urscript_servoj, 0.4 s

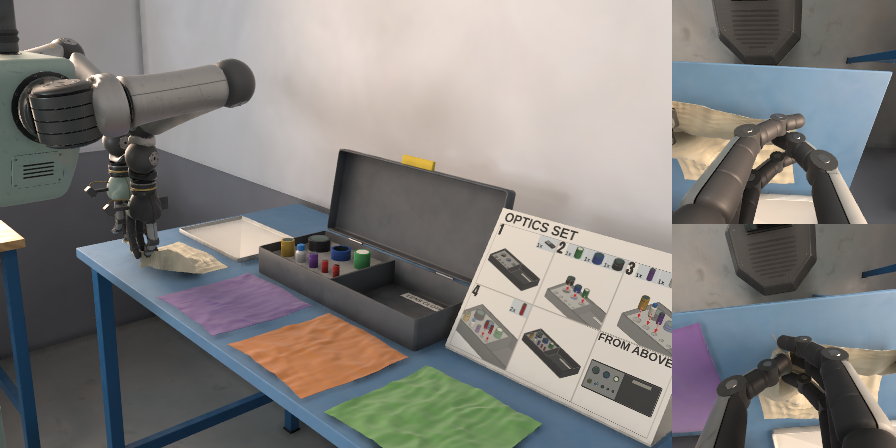R joints 98 5 -112 119 -67 -4 117, 339 15 68, -1 1 -100, 8 100 1, 0, tips 0 -3 141, 23 2 144, 0 14 147, -23 3 144. L joints 102 39 -119 133 -67 -7 85, 363 169 78, 0 -2 -100, 8 100 -2, 0, tips 0 -6 142, 23 12 140, 0 -17 152, -23 13 139. Torso joints 789. Base. Camera -426 -1441 647, 66 69 -30, 73 -69 2
servoj([1.7035, 0.0851, -1.9537, 2.0829, -1.1730, -0.0620, 2.0348]) # right
rq_move(255) # right
set_thumb([0.000, -0.003, 0.141]) # right
set_index([0.023, 0.002, 0.144]) # right
set_middle([0.000, 0.014, 0.147]) # right
set_ring([-0.023, 0.003, 0.144]) # right
servoj([1.7827, 0.6795, -2.0800, 2.3231, -1.1681, -0.1263, 1.4910]) # left
rq_move(255) # left
set_thumb([0.000, -0.006, 0.142]) # left
set_index([0.023, 0.012, 0.140]) # left
set_middle([0.000, -0.017, 0.152]) # left
set_ring([-0.023, 0.013, 0.139]) # left
set_torso([0.789])
set_base([0.000, 0.000, 0.0000])

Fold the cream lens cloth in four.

servoj([1.7609, 0.1266, -1.9210, 2.0481, -1.1960, 0.0254, 1.9689]) # right
set_thumb([0.000, 0.005, 0.138]) # right
set_index([0.023, 0.000, 0.143]) # right
set_middle([0.000, 0.000, 0.143]) # right
set_ring([-0.023, 0.001, 0.143]) # right
servoj([1.8348, 0.6973, -2.0552, 2.2764, -1.1920, -0.0418, 1.4387]) # left
set_thumb([0.000, -0.023, 0.129]) # left
set_middle([0.000, 0.015, 0.138]) # left
set_torso([0.786])
set_base([0.000, 0.000, 0.0002])
